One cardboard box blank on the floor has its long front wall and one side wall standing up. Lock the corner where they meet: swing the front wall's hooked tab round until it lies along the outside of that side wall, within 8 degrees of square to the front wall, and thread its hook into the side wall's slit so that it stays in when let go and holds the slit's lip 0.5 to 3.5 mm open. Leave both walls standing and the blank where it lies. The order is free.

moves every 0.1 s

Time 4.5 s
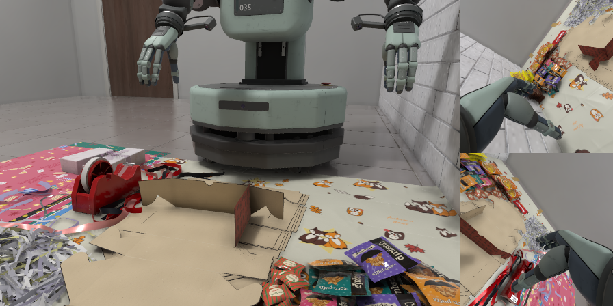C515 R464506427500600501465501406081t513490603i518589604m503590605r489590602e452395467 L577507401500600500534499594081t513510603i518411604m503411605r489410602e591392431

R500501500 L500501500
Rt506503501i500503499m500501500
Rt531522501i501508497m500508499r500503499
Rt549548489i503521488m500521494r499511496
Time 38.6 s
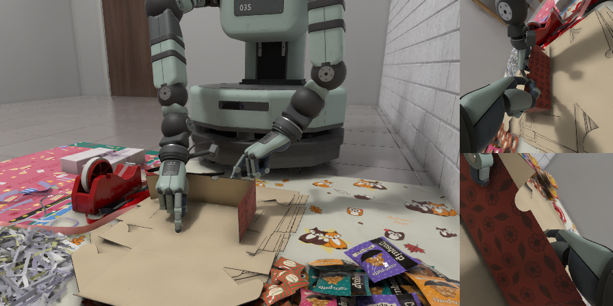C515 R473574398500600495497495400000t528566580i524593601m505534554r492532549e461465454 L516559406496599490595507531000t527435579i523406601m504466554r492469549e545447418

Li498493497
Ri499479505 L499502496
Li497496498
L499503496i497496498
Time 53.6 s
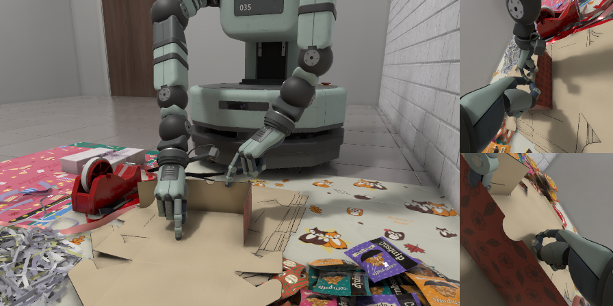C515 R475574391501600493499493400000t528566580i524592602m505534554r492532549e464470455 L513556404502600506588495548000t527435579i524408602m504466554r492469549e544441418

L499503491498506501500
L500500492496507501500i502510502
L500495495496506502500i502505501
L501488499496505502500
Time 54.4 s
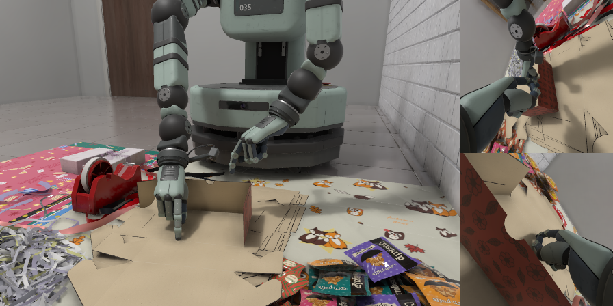C515 R474574391501600494499494400000t528566580i524592602m505534554r492532549e464470455 L514551406498600494594504533000t527435579i526413604m504466554r492469549e544438418

L503519509497504501500i497493498
Ri496488504 L501522504498502501500
L499521499
L499514498
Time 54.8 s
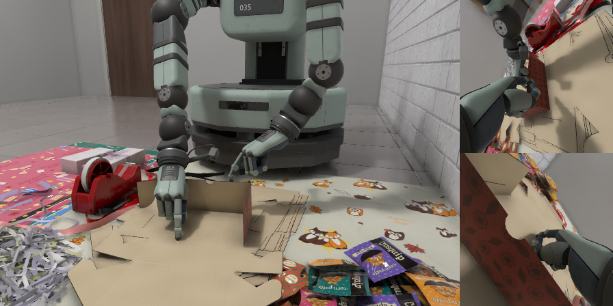C515 R474574391501600493499493400000t528566580i524593602m505534554r492532549e464470455 L514559407496600491595506531000t527435579i524408602m504466554r492469549e545446418

L500506499
hold
hold
R498507508
R498499508507500501500 L500501500
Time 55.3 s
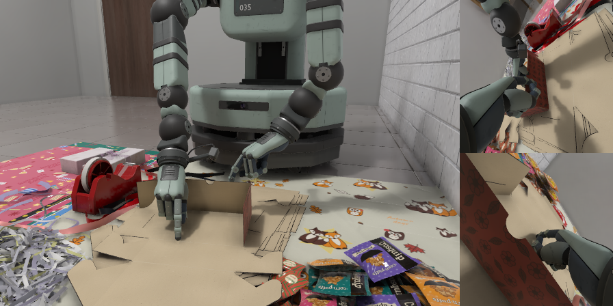C515 R474574392501600495499495400000t528566580i524593602m505534554r492532549e463469455 L515560407496600491595506531000t527435579i524408602m504466554r492469549e545447418

R497493505506496501500i497488504 L500495500
R496488502505491501500i498489503 L500489500
R496482500503487502500i499493501 L501483499
R497478499502484502500i502504499 L502479497
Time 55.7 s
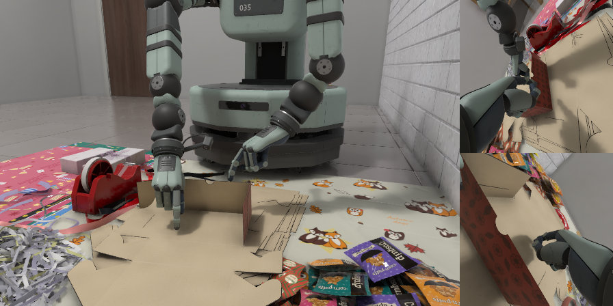C515 R473569393500600500511500401000t528566580i520580606m505534554r492532549e461461452 L515555407496600491595506531000t527435579i524408602m504466554r492469549e545442418

R498476499502483501500i503509498 L504479495
R500477499502482500500i503509497 L505480492
R503479500502482501500i502506498 L507483488
R506481500501482501500i501505498 L509487485500501499500
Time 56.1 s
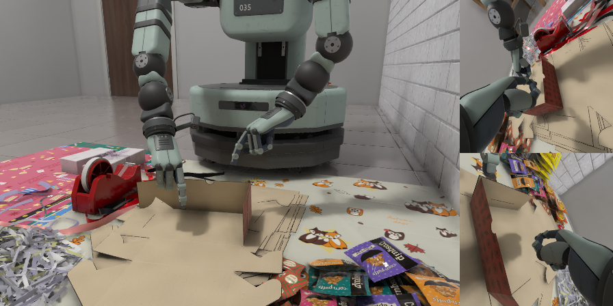C515 R473558393498600502536502407000t528566580i523589603m505534554r492532549e459451451 L517546403496600491595506531000t527435579i524408602m504466554r492469549e546434417

R510484501501482501500 L511492482
R513487501501482500500 L511497480
R516491501502483500500 L512502479
R518495502502483501500 L512505480
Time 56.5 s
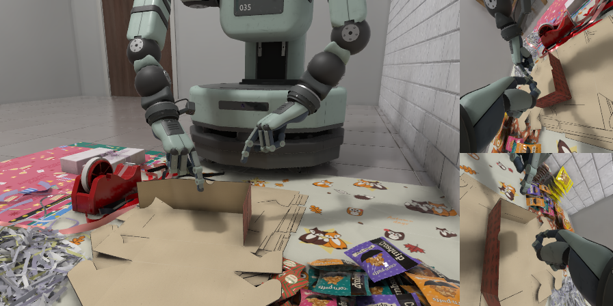C515 R478551394496600503560504420000t528566580i524592602m505534554r492532549e460446450 L522543395497600491595506530000t527435579i524408602m504466554r492469549e550432416

R517500502501484501500 L512507482
R515502501501486500500 L510507484
R512503501501489500500 L507507487499500500500
R510503501500491501500 L505506491
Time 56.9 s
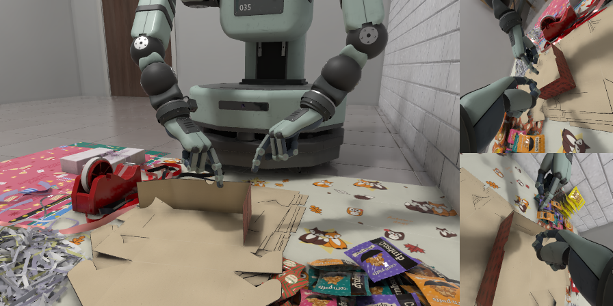C515 R485551394495600503575506434000t528566580i524592602m505534554r492532549e463448449 L526545388497600491595506530000t527435579i524408602m504466554r492469549e554436414

R506503500500495500500 L503504495
hold
hold
hold
Ri496510495m500500507
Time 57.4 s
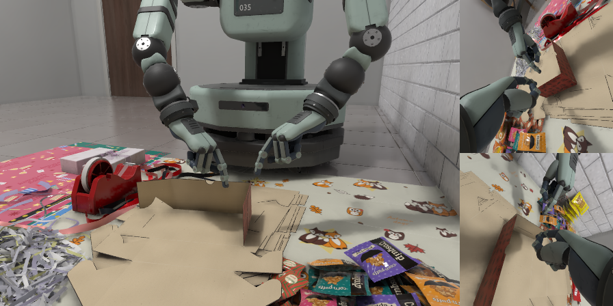C515 R486551394495600503578506438000t528566580i524592602m505534554r492532549e464449449 L527546387497599490595506530000t527435579i524408602m504466554r492469549e555437414

Ri496512494
Ri497511494m500501507
Ri499506496m500502507
Ri500504498m500502507
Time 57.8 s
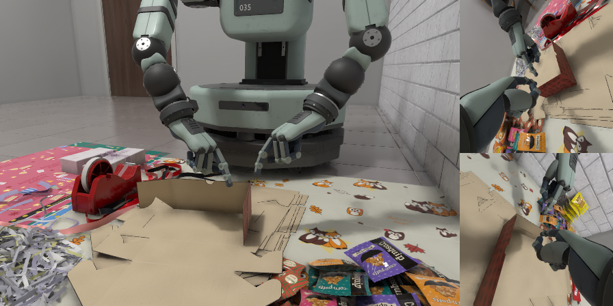C515 R486551394495600503578506438000t528566580i520605596m505534563r492532549e464449449 L527546387497599490595506530000t527435579i524408602m504466554r492469549e555437414

Rm500502507
Rm500503507
Rm500504507
Rm500504507
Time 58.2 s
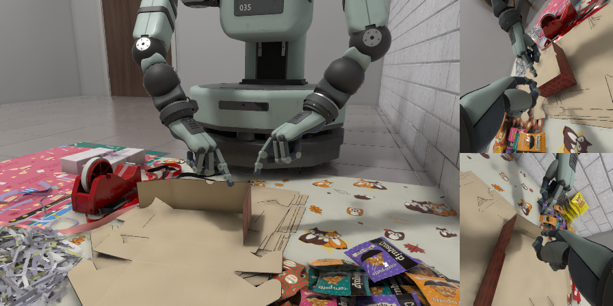C515 R486551394495600503578506438000t528566580i520607594m505537572r492532549e464449449 L527546387497599490595506530000t527435579i524408602m504466554r492469549e555437414

Rm500505507
Rm500505507
Rm499506507
Rt502498502i499495503m500496501
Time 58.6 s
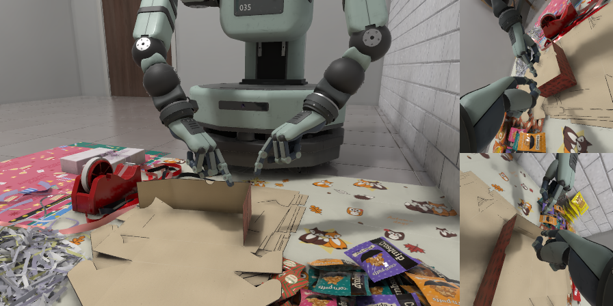C515 R486551394495600503578506438000t528566580i520607594m504544581r492532549e464449449 L527546387497599490595506530000t527435579i524408602m504466554r492469549e555437414

Rt508484513i499494504m500498502
Rt510478516m500507506
Rt510479513m500507507
Rt511476509m500508506
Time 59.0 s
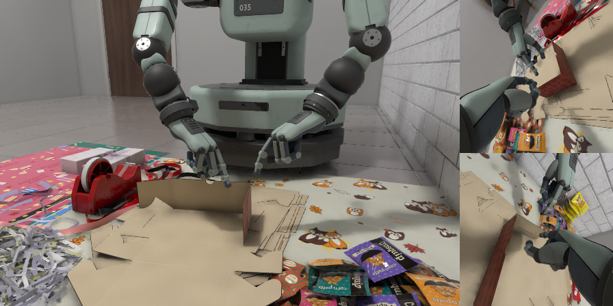C515 R486551394495600503578506438011t536550593i519602598m504546586r492532549e464449449 L527546387497599490595506530000t527435579i524408602m504466554r492469549e555437414

Rt511479505m500509506
Rt510481502m500509505
Rt510484499m500509505
Rt509487497m500510504
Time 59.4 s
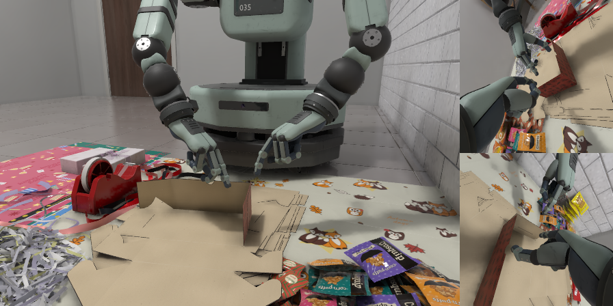C515 R486551394495600503578506438041t548526599i519601598m504556593r492532549e464449449 L527546387497599490595506530000t527435579i524408602m504466554r492469549e555437414

Rt509487496m500510504
Rt509487494m499511503
Rt509491494m499510502
Rt508496494m500508502
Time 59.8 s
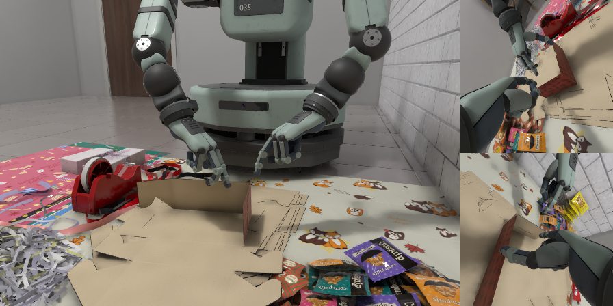C515 R486551394495600503578506438065t561509593i519601598m504570598r492532549e464449449 L527546387497599490595506530000t527435579i524408602m504466554r492469549e555437414

Rt494500503m500496503
Rt483516509m500502502
Rt482518509m500506502
Rt483527501m500509501
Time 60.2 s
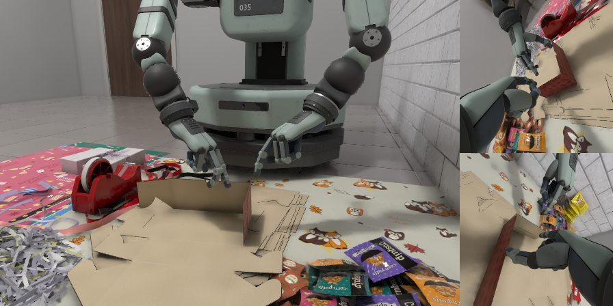C515 R486551394495600503578506438057t550519599i519601598m504574601r492532549e464449449 L527546387497599490595506530000t527435579i524408602m504466554r492469549e555437414

Rt484528495m500506501
Rt486527492m500505502
Rt491523490
Rt496517491m500504501
